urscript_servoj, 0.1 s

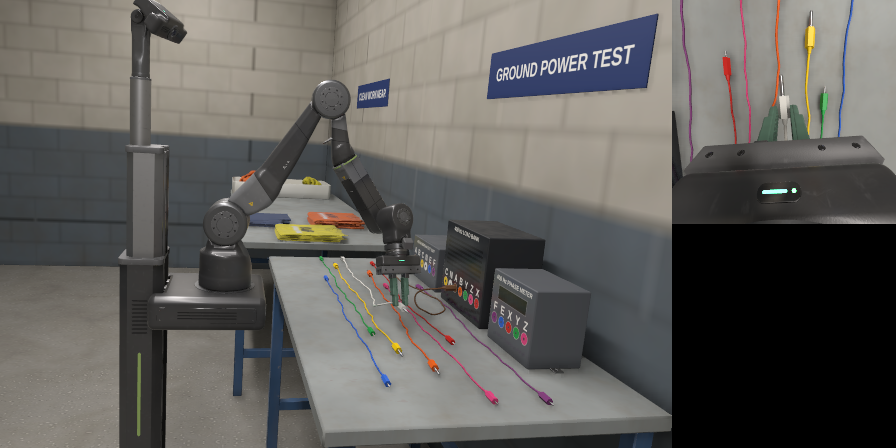R joints 5 44 102 -35 35 107, 520 -167 923, 4 -34 -94, -99 -13 0, 17. Torso joints 512. Base. Camera 84 -1546 1370, 18 97 -17, 98 -17 7
servoj([0.0837, 0.7646, 1.7745, -0.6160, 0.6166, 1.8713])
rq_move(217)
set_torso([0.512])
set_base([0.000, 0.000, 0.0000])

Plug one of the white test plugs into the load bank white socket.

servoj([0.0406, 0.7268, 1.7774, -0.6015, 0.6098, 1.7424])
rq_move(255)
